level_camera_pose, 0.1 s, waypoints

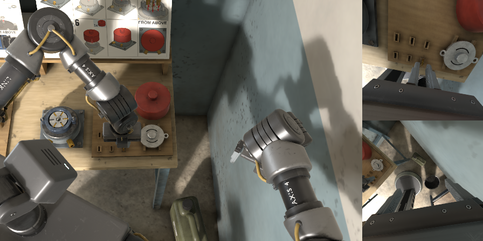R 277 869 291, 0 100 0, 89 0 -45, 110. L -66 1160 460, 0 100 0, 100 0 6, 17. Camera 1210, 9 90 43, 99 -10 0
R569717323500600500589500455110 L484790365500600500600500506017

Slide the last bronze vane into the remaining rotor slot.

R569717323500600500589500454110 L484791365500600500600500506017
